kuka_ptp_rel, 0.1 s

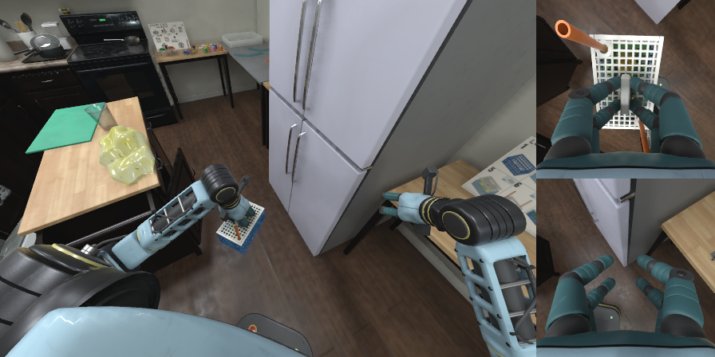R joints 16 32 -16 129 28 -91 112, 512 -199 496, 63 13 -76, 20 -98 0, 30, tips 19 -23 131, 19 23 131, -19 23 131, -19 -23 131. L joints 4 37 -19 132 34 -107 123, 380 215 387, 18 -2 -98, -11 -99 0, 5, tips 18 10 130, 19 -11 130, -19 -11 131, -19 10 131. Torso joints 841. Base. Head 20 49. Camera 129 28 923, 62 23 -75, 34 -94 0

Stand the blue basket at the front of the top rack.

R: PTP_REL {A1 -0.04, A2 0.02, A3 0.03, A4 0.07, A5 0.01, A6 -0.01, A7 0.01}
R: GRIP(29.9)
L: PTP_REL {A1 -0.03, A2 0.01, A3 0.01, A4 0.06, A5 -0.01, A6 -0.01, A7 0.03}
L: GRIP(0.0)
SET_base({forward -12.4, left 29.0, turn_left 3.44})
